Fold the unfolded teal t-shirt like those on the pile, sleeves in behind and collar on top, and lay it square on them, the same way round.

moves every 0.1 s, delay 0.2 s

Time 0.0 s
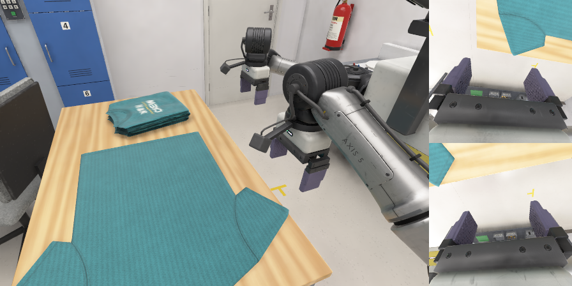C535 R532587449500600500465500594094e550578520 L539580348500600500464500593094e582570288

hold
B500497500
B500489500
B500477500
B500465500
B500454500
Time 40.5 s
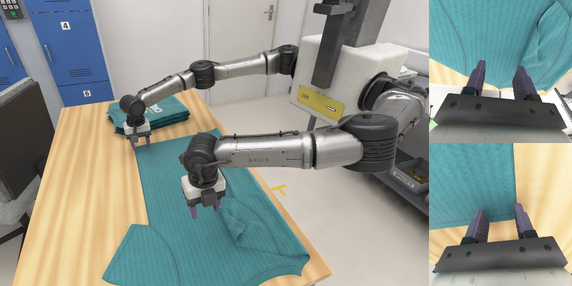C535 R424648459500600500407500464046e487590509 L493625359500600500593500536050e574566354

hold
R500502500
R501504500
R502506500
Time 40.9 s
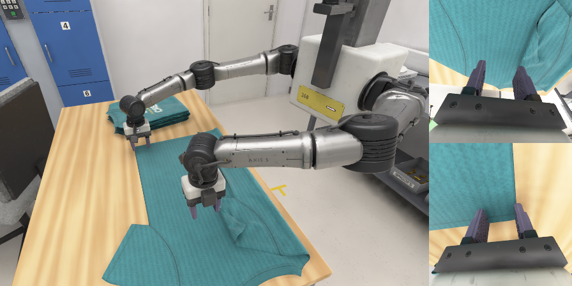C535 R423648459500600500407500464046e487590509 L493625359500600500593500536050e574566354

R502506500
R501506501
R501506501e500499501
hold
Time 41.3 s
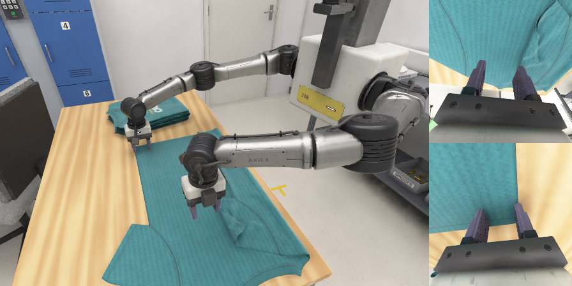C535 R424651459500600500407500464046e487591509 L493625359500600500593500536050e574566354

hold
hold
hold
hold
R500501500500500500495
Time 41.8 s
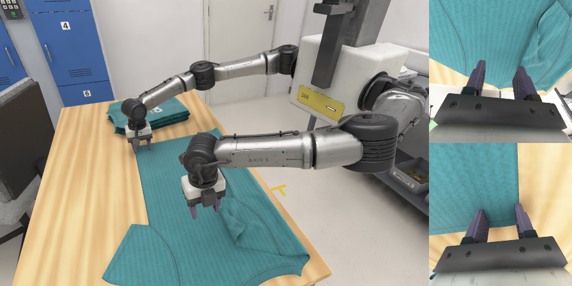C535 R424651459500600500407500464046e487590509 L493625359500600500593500536050e574566354

hold
hold
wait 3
R501501500500500500496
hold
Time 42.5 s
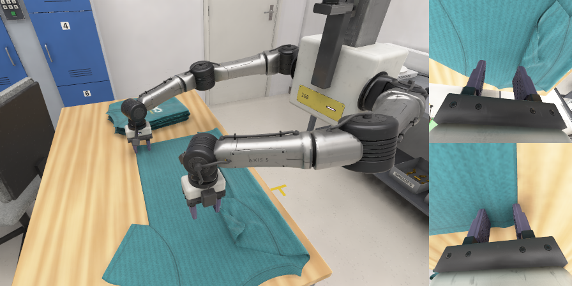C535 R424652459500600500407500464041e487590509 L493625359500600500593500536050e574566354

R502501501500500500496
hold
R502501501500500500496
R503501501
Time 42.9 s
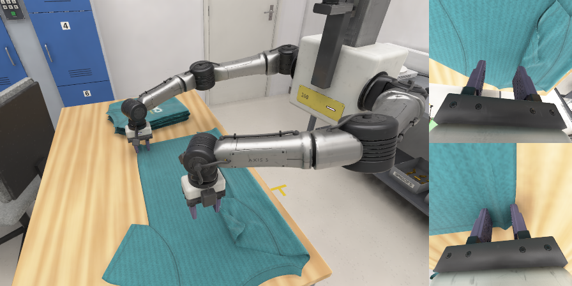C535 R425652459500600500407500464033e487590510 L493625359500600500593500536050e574566354

R503500501500500500497
hold
R502501501500500500496
R502501501
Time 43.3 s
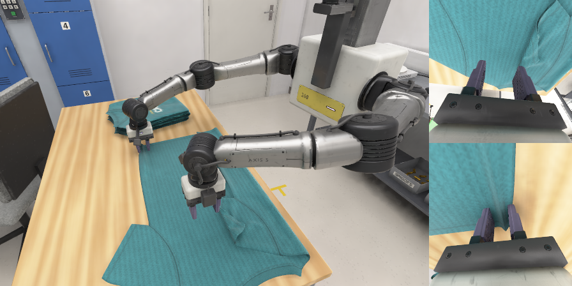C535 R426651460500600500407500464026e486590512 L493625359500600500593500536050e574566354

R502501501500500500496
R502501501
R503501500500500500496
R503501500
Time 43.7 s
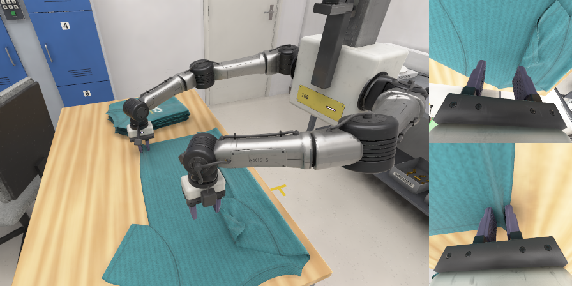C535 R426652460500600500407500464019e486590513 L493625359500600500593500536050e574566354

R502501501500500500496
R502501501
R502501501500500500497
R503501501
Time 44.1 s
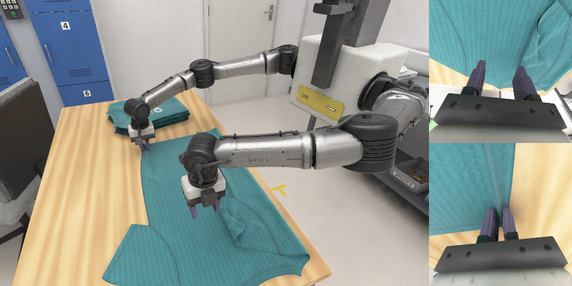C535 R427651460500600500407500464011e486590514 L493625359500600500593500536050e574566354

R502501501500500500497
R502501501
R502501501
R503501501
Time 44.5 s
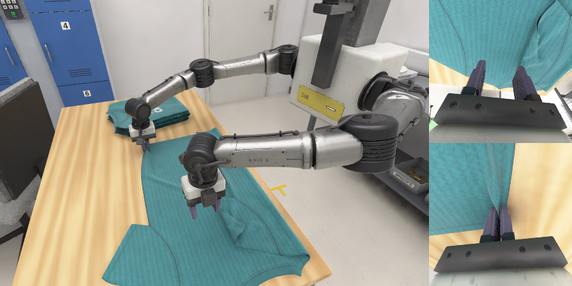C535 R428651460500600500407500464004e486590515 L493625359500600500593500536050e574566354

hold
R502501501500500500490
R502501501
hold
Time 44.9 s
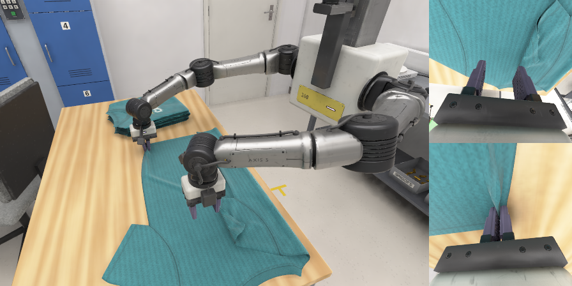C535 R428651461500600500407500464004e486590517 L493625359500600500593500536050e574566354

hold
hold
R501498500498501504500
R502494501497501508500
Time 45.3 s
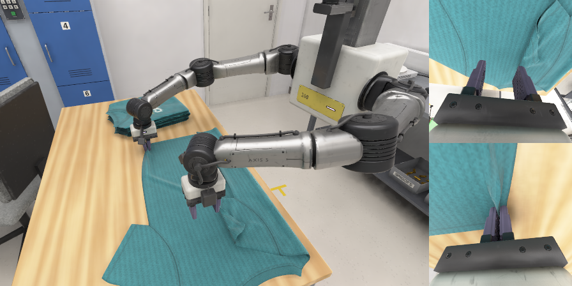C535 R429651461500600500407500464004e486590517 L493625359500600500593500536050e574566354

R502491502496500511500
R502490501495500512500
R502489501495500513500
R503489501494500515500
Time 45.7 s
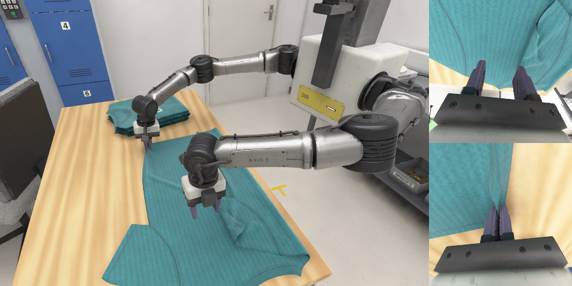C535 R430648461486599495408485465004e485588527 L493625359500600501593500536050e574566354

R504490502494500516500
R505490503494500517500
R506491503494500517500e504494525
R506491502493500517500
